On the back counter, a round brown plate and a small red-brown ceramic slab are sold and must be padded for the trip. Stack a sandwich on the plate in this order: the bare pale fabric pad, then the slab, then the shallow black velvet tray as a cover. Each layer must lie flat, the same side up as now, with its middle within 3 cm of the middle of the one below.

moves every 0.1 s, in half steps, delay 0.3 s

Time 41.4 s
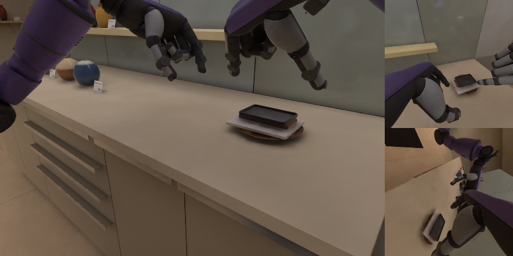C523 R545530396538582543426499567122t526481716i526682717m511576630r483571615l463568604e595532261 L496533438540584463432500426062t526479717i526357719m511424630r483429615l463432604e355554419

hold
hold
hold
hold
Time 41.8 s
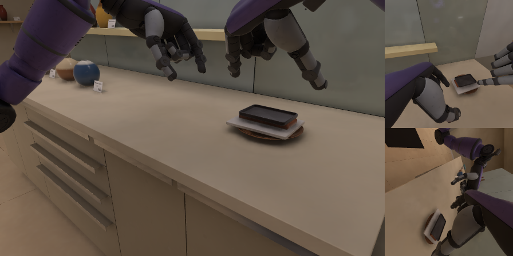C523 R545530396538583541426500567122t526481716i526682717m511576630r483571615l463568604e595531262 L496533438540584463432500426062t526479717i526357719m511424630r483429615l463432604e355554419

hold
hold
hold
hold
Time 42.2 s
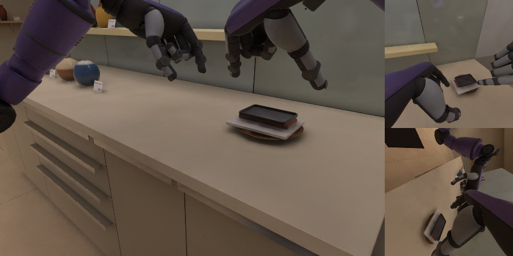C523 R545530396538583541426500567122t526481716i526682717m511576630r483571615l463568604e595531262 L496533438540584463432500426062t526479717i526357719m511424630r483429615l463432604e355554419

hold
hold
hold
hold
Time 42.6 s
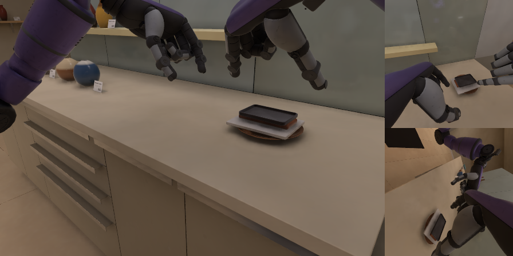C523 R545530396538583541426500567122t526481716i526682717m511576630r483571615l463568604e595531262 L496533438540584463432500426062t526479717i526357719m511424630r483429615l463432604e355554419

done
